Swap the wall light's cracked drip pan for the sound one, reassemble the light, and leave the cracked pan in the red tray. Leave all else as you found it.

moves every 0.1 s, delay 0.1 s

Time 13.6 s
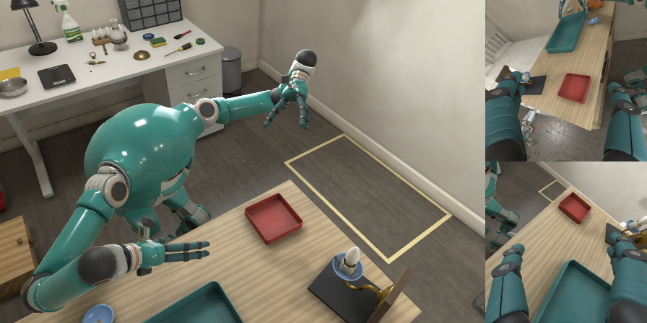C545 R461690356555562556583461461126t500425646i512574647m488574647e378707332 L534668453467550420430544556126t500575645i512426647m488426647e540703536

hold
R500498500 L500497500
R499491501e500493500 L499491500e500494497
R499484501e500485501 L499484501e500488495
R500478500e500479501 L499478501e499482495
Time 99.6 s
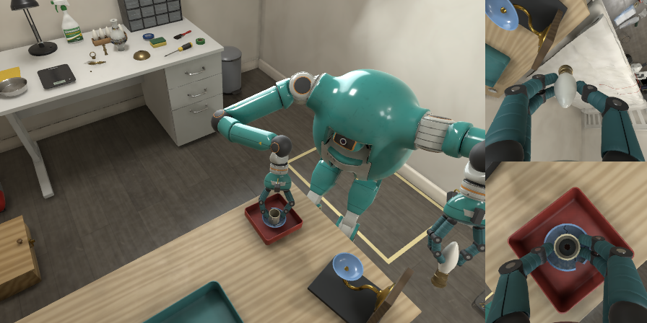C545 R528734413494587451401500512035t500473645i512525647m488526647e483702495 L616669338483586453597507478025t500522646i512480647m488480646e696642381

Rt500501500i500494500m500495500
Rt500503499i500498499m500498499
Rt500506498i500496498m500496498
Rt500511497i500494498m500495498
Rt500510497i500494498
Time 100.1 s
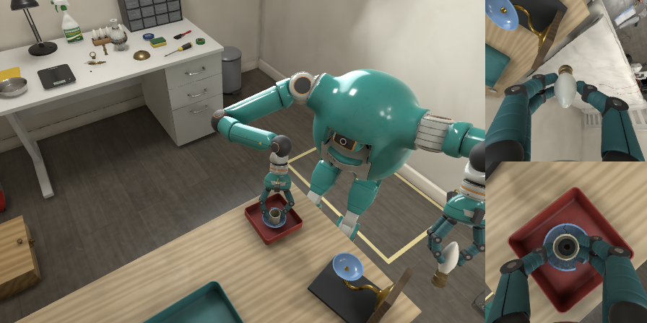C545 R528734413494587451401500512033t500474645i512523647m488524646e483701495 L616669338483586453597507478025t500522646i512480647m488480646e696642381

R500498500m500494499
R500490500i500493498
R500479500t500508498m500493498e497486494
R501467498e496479488
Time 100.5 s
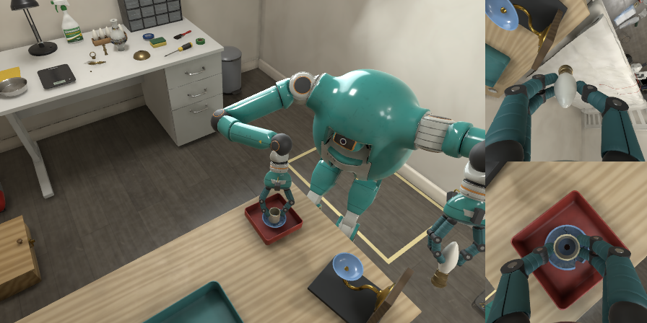C545 R528729413494587450401500512032t500475645i512524647m488525647e482699494 L616669338483586453597507478025t500522646i512480647m488480646e696642381

R504458494e499476480
R511460485500498500500
R519465475500496500500
R525475467500494500500
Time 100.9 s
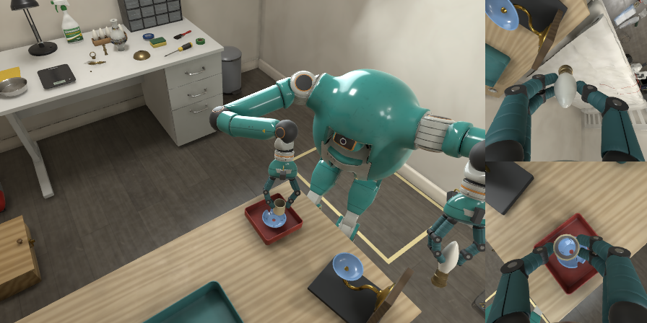C545 R533712406496587450400500509032t500475645i512523647m488524646e484690481 L616669338483586453597507478025t500522646i512480647m488480646e696642381

R529483462500493500500
R529488461500493501500
R530489461499492501500
R530490461499492500500e524489466
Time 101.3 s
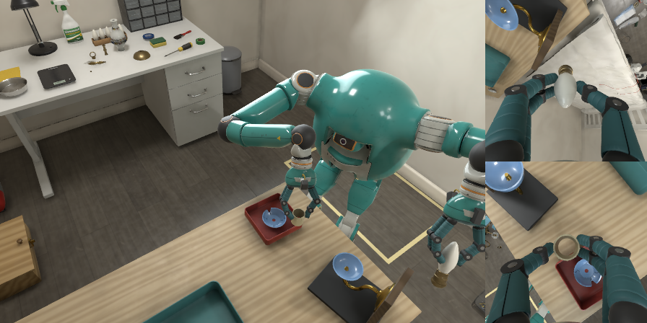C545 R546706389501587450400500497032t500475645i512523647m488524646e494686463 L616669338483586453597507478025t500522646i512480647m488480646e696642380

R530490461499492500500e526487468
R530489460499492500500e529488469
R530489461499493500500e530487471
R530491461499493500500
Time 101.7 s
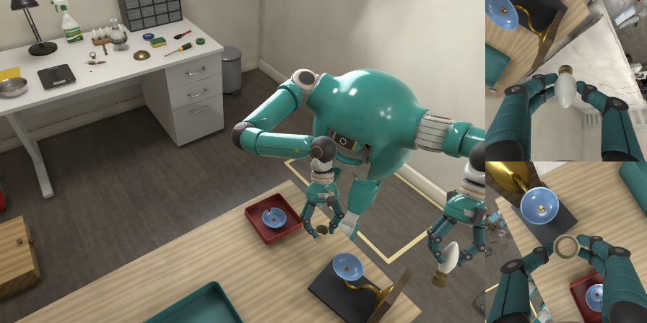C545 R560701372507587451401500486032t500475645i512523647m488524646e507680449 L616670338483586453597507478025t500522646i512480647m488480646e696642380

R530491461499493500500
R526494466499494500500
R520500473499496500500
R512507484
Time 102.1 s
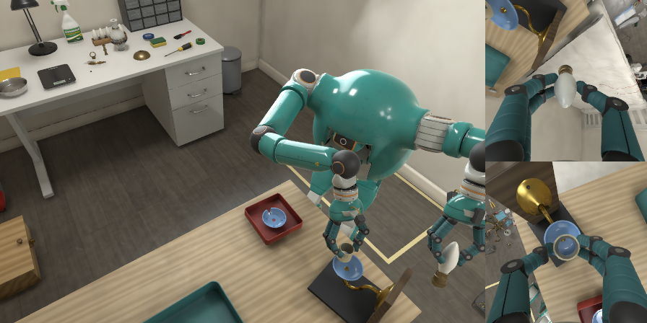C545 R571699357511587452403500477032t500475645i512523647m488524646e521676439 L616669338483586453597507478025t500522646i512480647m488480646e696642380

R505510494
R500508499
hold
R500500500
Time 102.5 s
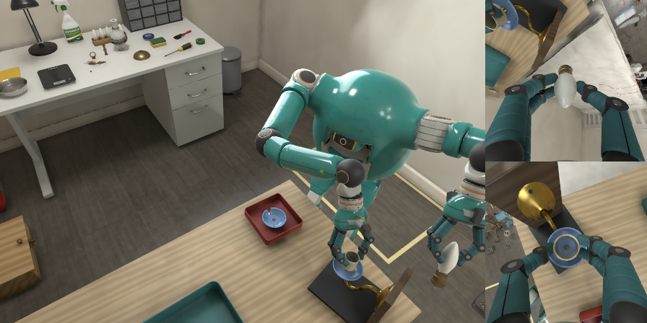C545 R572702355511586451403500477032t500475645i512523647m488524646e522677439 L616669338483586453597507478025t500522646i512480647m488480646e696642380

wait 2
R500504500501500500500
R500508499502500500500
R500511499
R500512500
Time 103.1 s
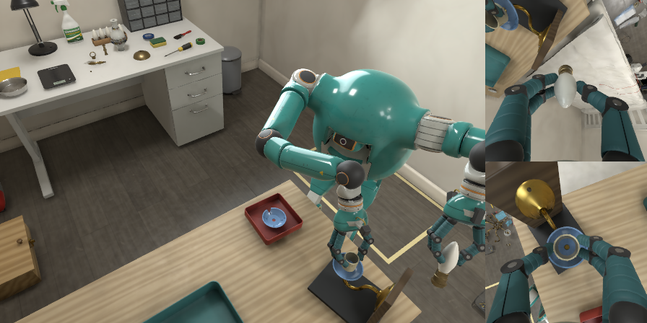C545 R573705355511587453403500477032t500475645i512523647m488524646e523679438 L616669338483586453597507478025t500522646i512480647m488480646e696642381

R500510501
R500507501
R500504500
hold
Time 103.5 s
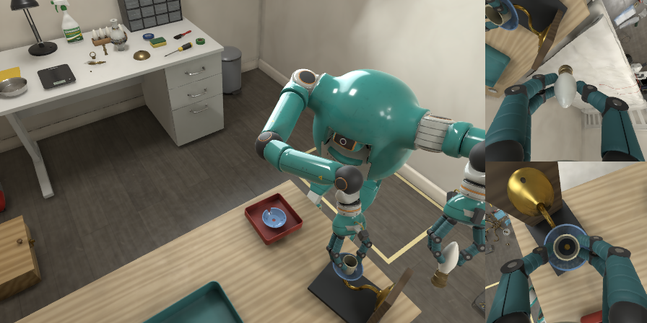C545 R573709355511587453403500477032t500475645i512523647m488524646e523681439 L616669338483586453597507478025t500522646i512480647m488480646e696642381

hold
Rt500506498i500495499m500495499
Rt500502500i500498500m500498500
Rt500499500i500501500m500501500
Rt500498500i500502500m500502500
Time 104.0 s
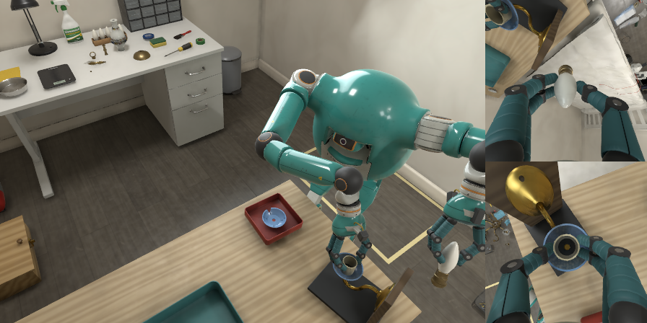C545 R573709355511587453403500477033t500474645i512524647m488525647e523681439 L616669338483586453597507478025t500522646i512480647m488480646e696642381

Rt500497500i500503500m500503500
Rt500496500i500504500m500504500
Rt500496500i500505500m500504500
hold
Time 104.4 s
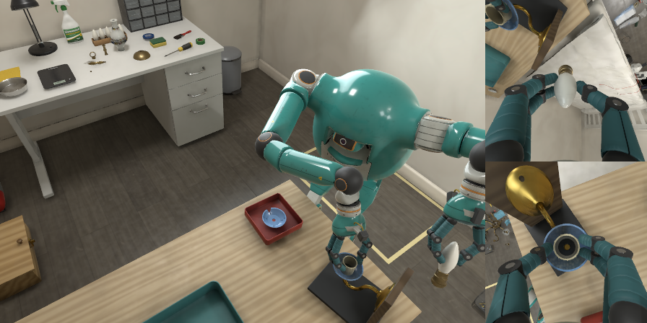C545 R573709355511587453403500477042t500470645i512528647m488529647e523681439 L616669338483586453597507478025t500522646i512480647m488480646e696642381

Rm500502500
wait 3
R500499500
R500490500
R499478501
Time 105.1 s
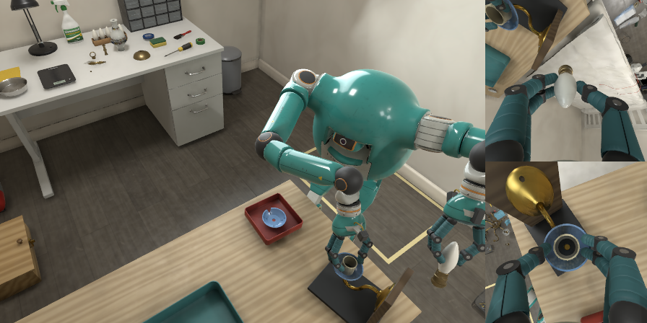C545 R572707355511587453403500477045t500468645i512531647m488531647e523680439 L616669338483586453597507478025t500522646i512480647m488480646e696642380

R496467504e497478500
R491461509
R481467521499503500500
R472479531498506499500 L499499500
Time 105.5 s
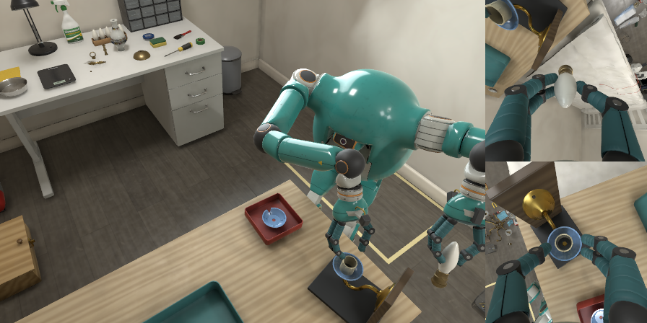C545 R568692360511587452402500478045t500468645i512531647m488531647e518672440 L616669338483586453597507478025t500522646i512480647m488480646e696642381

R467489536497507499500 L494496502
R466495537497507500500 L486494505501500500500
R465498538497508500500e463507531 L476499509506500498500
R465499538497508499500e465506533 L467506512511500495500e463484486
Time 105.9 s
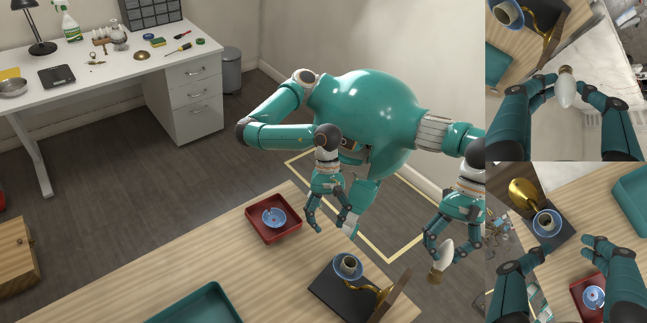C545 R553688376505584446401499490045t500468645i512531647m488531647e502675452 L610668341484588456597507478025t500522646i512480647m488480646e690640378

R464499538497507499500e468507535 L461510514514500494500e456483486
R465498538497507500500e471506536 L460511514515500495500
R467498536497508500500e474505537 L461513514516500495500
R469498533498507499500e478505536 L461513514516500495500
